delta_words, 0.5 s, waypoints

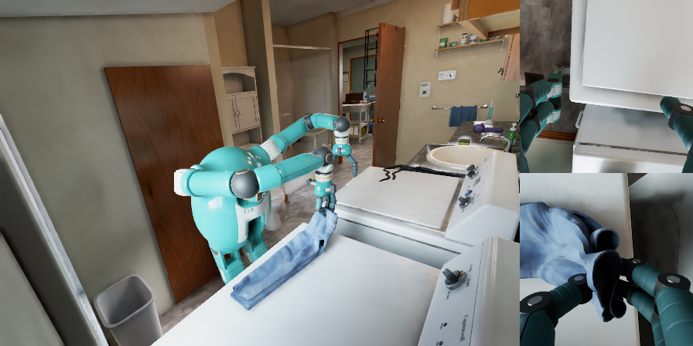R 203 487 820, 3 100 3, 75 -4 65, 0, tips 0 -10 143, 12 8 145, -12 8 145. L 357 433 1104, 0 100 1, 78 0 -63, 106, tips 0 62 146, 12 -61 147, -12 -61 147. Base. Camera 598, -4 34 94, 99 11 0

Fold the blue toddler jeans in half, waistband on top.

R left 36 up 46 near 28 tipaway 3 cw 1 tipright 4 close 1t500511495i500490496m500491496 L right 0 open 1t500500500i500500500m500500500 B500500500
